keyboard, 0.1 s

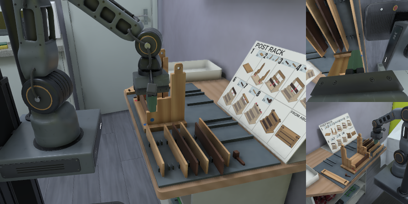R -12 312 645, 0 100 0, -97 0 -22, 0. Base. Camera 457, -1 42 91, 100 2 0

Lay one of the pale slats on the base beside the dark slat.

-
